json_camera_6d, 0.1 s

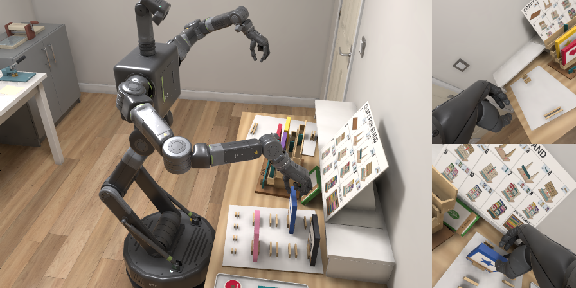R 285 166 1430, 1 82 57, 99 5 -10, 28, tips 15 25 124, 24 68 125, 6 68 125, -10 40 66, -22 39 59. L 208 -414 1941, 1 82 57, -96 -14 23, 16, tips 15 -31 124, 24 -62 126, 6 -63 125, -10 -40 66, -21 -39 60. Base. Camera 1128, -1 -82 -57
{"right": {"position": [0.285, 0.166, 1.430], "rotation": [0.110, -0.565, 0.818, 0.994, 0.053, -0.097], "gripper": 0.028, "thumb": [0.015, 0.025, 0.124], "index": [0.024, 0.068, 0.125], "middle": [0.006, 0.068, 0.125], "ring": [-0.010, 0.040, 0.066], "little": [-0.022, 0.039, 0.059]}, "left": {"position": [0.208, -0.414, 1.941], "rotation": [-0.269, 0.548, -0.792, -0.963, -0.142, 0.229], "gripper": 0.016, "thumb": [0.015, -0.031, 0.124], "index": [0.024, -0.062, 0.126], "middle": [0.006, -0.063, 0.125], "ring": [-0.010, -0.040, 0.066], "little": [-0.021, -0.039, 0.060]}, "base": [0.000, 0.000, 0.000]}

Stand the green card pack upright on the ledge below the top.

{"right": {"position": [0.285, 0.169, 1.431], "rotation": [0.110, -0.565, 0.818, 0.994, 0.054, -0.097], "gripper": 0.027, "thumb": [0.015, 0.025, 0.124], "index": [0.024, 0.067, 0.125], "middle": [0.006, 0.068, 0.125], "ring": [-0.010, 0.040, 0.066], "little": [-0.021, 0.040, 0.059]}, "left": {"position": [0.208, -0.414, 1.941], "rotation": [-0.269, 0.548, -0.793, -0.963, -0.142, 0.228], "gripper": 0.016, "thumb": [0.015, -0.031, 0.124], "index": [0.024, -0.062, 0.126], "middle": [0.006, -0.063, 0.125], "ring": [-0.010, -0.040, 0.065], "little": [-0.021, -0.039, 0.060]}, "base": [0.000, 0.000, 0.000]}
